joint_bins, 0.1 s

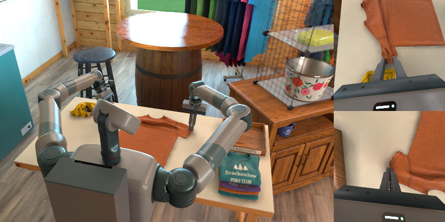R joints 101 29 -103 76 -77 83 -134, 719 -185 24, 0 5 -100, 1 100 5, 3. L joints 95 37 -100 57 -51 87 -70, 717 262 25, -18 -50 -85, -98 0 21, 29. Torso joints 527. Base. Camera -658 -340 1045, 82 18 -55, 23 -97 2

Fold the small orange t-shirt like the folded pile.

128 128 128 128 128 128 128 5 130 129 128 129 127 129 126 80 128 128 128 128
